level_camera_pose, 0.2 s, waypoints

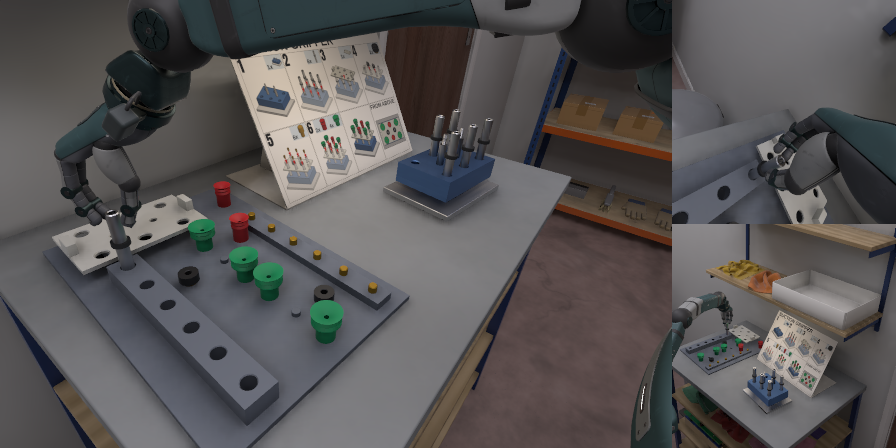R -255 250 395, 0 100 0, -97 0 22, 22, tips 15 28 124, 23 66 125, 7 65 126. Base. Camera 365, 3 54 84, 100 -5 0
R436563349500600500403500522022t500500500i500500500m500500500 B500500500

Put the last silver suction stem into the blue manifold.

R436567349500600500403500523010t500504500i500492500m500490500 B500500501
